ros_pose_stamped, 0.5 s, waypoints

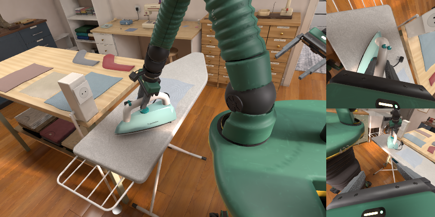R 411 -29 1118, -27 77 -58, 76 55 36, 110. L 302 554 1019, 10 41 -91, 79 52 32, 29. Base. Camera -333 318 1505, 76 18 -62, 14 -98 -11
right_pose: {position: {x: 0.4108, y: -0.0285, z: 1.1182}, orientation: {x: -0.332, y: -0.825, z: -0.342, w: 0.303}}
right_gripper: {position: 0.1100}
left_pose: {position: {x: 0.3024, y: 0.5536, z: 1.0190}, orientation: {x: -0.445, y: -0.869, z: -0.210, w: 0.048}}
left_gripper: {position: 0.0292}
base: {forward: 0.0000, left: 0.0000, turn_left: 0.000}

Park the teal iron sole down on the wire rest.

right_pose: {position: {x: 0.4103, y: -0.0295, z: 1.1182}, orientation: {x: -0.333, y: -0.825, z: -0.342, w: 0.303}}
left_pose: {position: {x: 0.1262, y: 0.6366, z: 1.0283}, orientation: {x: -0.671, y: -0.710, z: -0.212, w: -0.008}}
left_gripper: {position: 0.0003}
base: {forward: 0.0000, left: -0.0001, turn_left: 0.000}
